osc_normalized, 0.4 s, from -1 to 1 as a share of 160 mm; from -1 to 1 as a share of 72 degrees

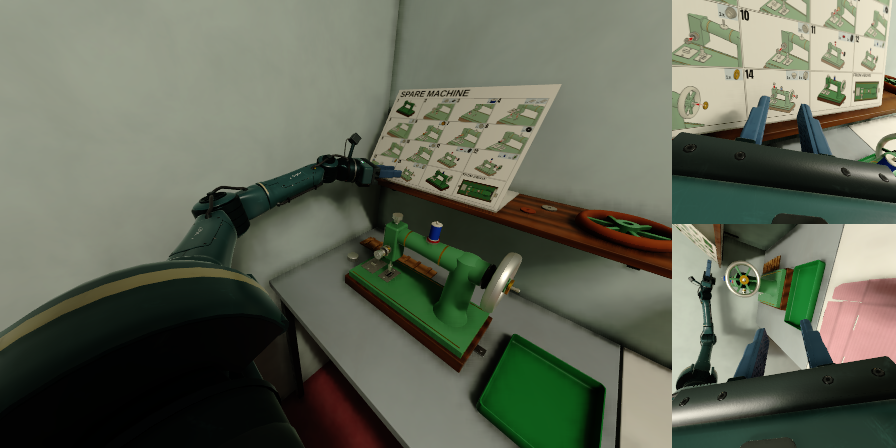R 503 -362 1031, 26 90 -35, 40 -44 -80, 39. L 656 466 1165, 90 -43 -11, -43 -90 -3, 34. Base. Head 50 29. Camera 88 69 1355, 57 67 -48, 76 -65 0

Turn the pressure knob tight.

[0.000, 0.000, 0.000, 0.000, 0.000, 0.000, 0.29, -0.042, -0.047, -0.025, 0.054, 0.226, 0.016, 0.30, 0.000, 0.000, 0.000, 0.000, 0.000]
